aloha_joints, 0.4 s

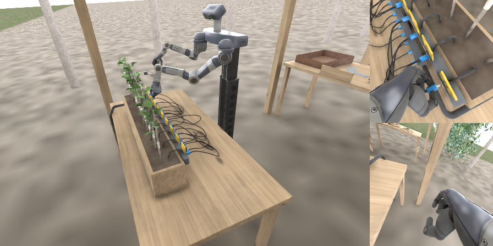R joints 97 63 -64 84 76 -73 1, 424 -544 220, 10 28 -96, 94 -35 0, 16, tips 17 25 106, 17 69 107, 7 44 74, -10 40 66, -21 39 60. L joints -34 58 19 50 -28 -92 116, 638 -24 148, 32 -50 -80, -4 -86 51, 3, tips 18 -33 106, 18 -58 108, 6 -45 63, -10 -43 56, -22 -42 51. Torso joints 687. Base. Camera 932 1514 854, -30 -78 -55, -92 38 -5
[-0.591, 1.008, 0.333, 0.872, -0.493, -1.603, 2.019, 0.03, 0.018, -0.033, 0.106, 0.018, -0.058, 0.108, 0.006, -0.045, 0.063, -0.010, -0.043, 0.056, -0.022, -0.042, 0.051, 1.698, 1.106, -1.124, 1.464, 1.328, -1.276, 0.024, 0.17, 0.017, 0.025, 0.106, 0.017, 0.069, 0.107, 0.007, 0.044, 0.074, -0.010, 0.040, 0.066, -0.021, 0.039, 0.060, 0.687, 0.000, 0.000, 0.000]

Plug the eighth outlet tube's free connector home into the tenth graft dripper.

[-0.568, 1.049, 0.331, 0.793, -0.495, -1.566, 2.026, 0.00, 0.018, -0.036, 0.104, 0.019, -0.052, 0.105, 0.006, -0.044, 0.063, -0.010, -0.044, 0.055, -0.021, -0.042, 0.051, 1.696, 1.106, -1.124, 1.462, 1.328, -1.276, 0.024, 0.17, 0.017, 0.025, 0.106, 0.017, 0.069, 0.108, 0.007, 0.044, 0.074, -0.010, 0.040, 0.066, -0.021, 0.039, 0.060, 0.687, 0.000, 0.000, 0.000]
